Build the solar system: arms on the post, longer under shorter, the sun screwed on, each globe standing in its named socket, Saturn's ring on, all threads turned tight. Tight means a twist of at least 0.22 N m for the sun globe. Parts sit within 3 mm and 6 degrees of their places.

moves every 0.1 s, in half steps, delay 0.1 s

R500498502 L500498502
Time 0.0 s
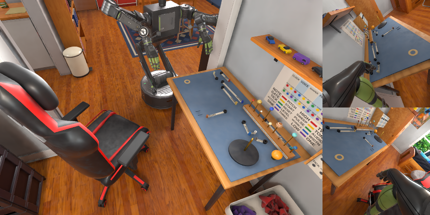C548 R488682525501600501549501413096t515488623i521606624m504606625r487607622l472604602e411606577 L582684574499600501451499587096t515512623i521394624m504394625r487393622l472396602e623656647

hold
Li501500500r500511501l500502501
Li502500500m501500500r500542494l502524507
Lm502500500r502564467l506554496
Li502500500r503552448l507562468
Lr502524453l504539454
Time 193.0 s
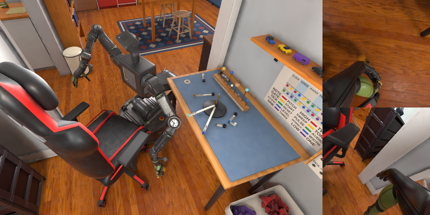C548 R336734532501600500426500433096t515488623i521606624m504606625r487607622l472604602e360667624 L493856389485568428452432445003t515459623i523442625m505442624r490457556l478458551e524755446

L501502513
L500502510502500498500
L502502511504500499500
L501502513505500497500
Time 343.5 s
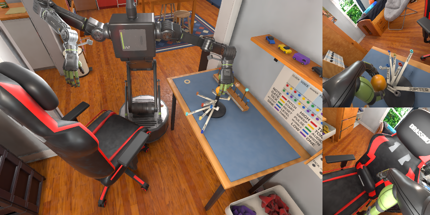C548 R386654447501600500504500400096t515488623i521606624m504606625r487607622l472604602e331587524 L590681451501600500518500598043t517482624i523424625m506425625r490458556l478458551e583655543

L498498500500532500500
L498498502500520500500
L498498502500516500500
L498498502500514498500t497469491i499516497r500499500
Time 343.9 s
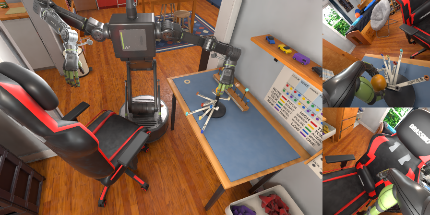C548 R386654447501600500504500400096t515488623i521606624m504606625r487607622l472604602e331587524 L590681451500600499536500593043t518482624i523424625m506425625r490458556l478458551e584653541

L498498502502514498500
L498498502502514500500
L498498502500514500500
L498498502500514500500
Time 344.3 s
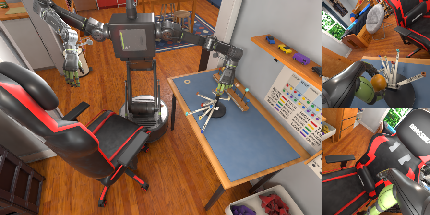C548 R386654446501600500504500400096t515488623i521606624m504606625r487607622l472604602e331587524 L590681451501600500544500590043t520482624i523423625m506425625r490457556l478458551e584652540

L496498501500516500500t493470491
L498498502500496500500
Lt490469491
hold
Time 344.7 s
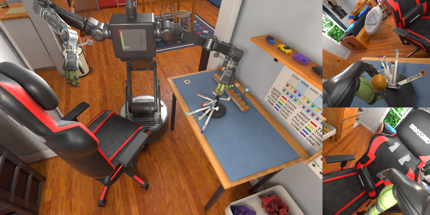C548 R386654447501600500504500400096t515488623i521606624m504606625r487607622l472604602e331587524 L590681451500600499543500590043t520481624i523423625m505425625r490457556l478458551e584652540

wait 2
Lt495482496i500510499m501508498
Lt499497500i500502500m500501500
Lt500502500i500498500m500498500
Lt500504500i500496500m500496500
Lt498508500i500493500m500493500r500501501l500501501
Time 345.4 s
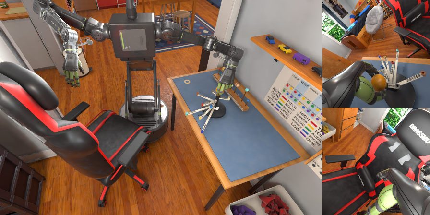C548 R386654447501600500504500400096t515488623i521606624m504606625r487607622l472604602e331587524 L590681451500600499544500590048t520484624i523421625m505423625r490457556l478458551e584652540

Lt496507500m501493500r500500503l501503503
Lt496504500i500499500m501497500r500502506l501503504
Lt497500500r500501504l501501505
L498486500r500503504l500500504
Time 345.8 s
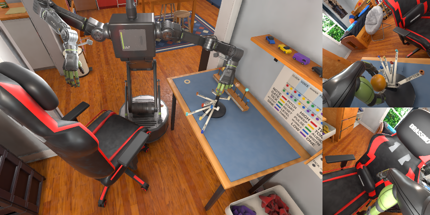C548 R386654447501600500504500400096t515488623i521606624m504606625r487607622l472604602e331587524 L590681451500600500544500590058t516490624i523417626m506417625r490459561l479461555e584652540

L498458500r500502504l500500502
L499436504498498500500t499495500i501505500m500505500r500501504l500500503
L501436515496492501500
L501448531493484505500t500495500i500505500m500505500l501500502
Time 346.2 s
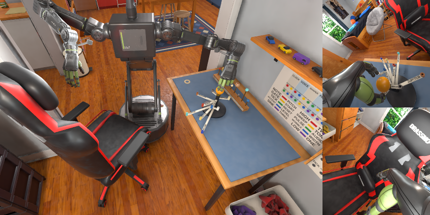C548 R386654447501600500504500400096t515488623i521606624m504606625r487607622l472604602e331587524 L590670452500600498542502591051t515486624i524421626m506421625r490460565l478461559e585650540

L508460557488474506500t500496500i500504500m500504500
L513472579485468505500t500499500i500501500m500501500
L515484589485466505500t500490499i500505499m500505499r500499499l500500499
L516492594485466503500t500498500i500502500m500501500r500499500l500500501
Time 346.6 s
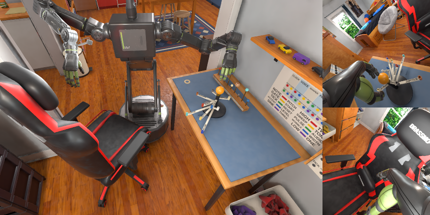C548 R386654447501600500504500400096t515488623i521606624m504606625r487607622l472604602e331587524 L593663467498599486520514597043t515482624i524424625m506424625r490460566l479461559e577666548

L515498596485468503500t501488498i499507499m500506499r500500498l500500499e446564549
L515504596484468500500t500503500i500499500m500499500r500500501l500500501
L515508596484468500500i500498500
L517512598484468500500m500497501
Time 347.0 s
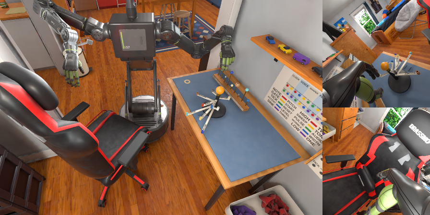C548 R386654447501600500504500400096t515488623i521606624m504606625r487607622l472604602e331587524 L597663488502596473495527596037t515479624i524427625m506426624r490460566l478461559e564680558

L518516594484468498500
L518520592486466497500
L518522592487466495500
L519524590485468495500
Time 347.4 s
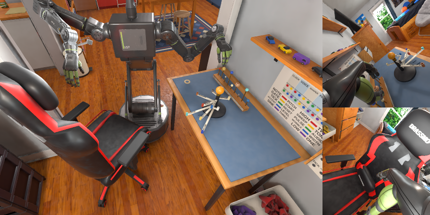C548 R386654447501600500504500400096t515488623i521606624m504606625r487607622l472604602e331587524 L602667509513592463472539588041t515481624i524425625m506425625r490460566l478461560e549690564

L520530584485468495500
L521534579485468493500
L525540571486466491500
L526544557488468491500
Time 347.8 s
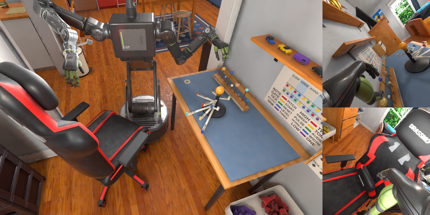C548 R386654447501600500504500400096t515488623i521606624m504606625r487607622l472604602e331587523 L607675527528586457455552573041t515481624i524425625m506425625r490460566l478461560e534698563

L523548534490474492500
L523550509493480494500e467524458
L525548489
L521540480
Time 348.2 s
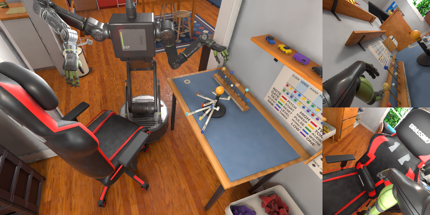C548 R386654447501600500504500400096t515488623i521606624m504606625r487607622l472604602e331587524 L613685530537582456447557562041t515481624i524425625m506425625r490460566l478461560e526703556

L509520486
hold
hold
hold
hold
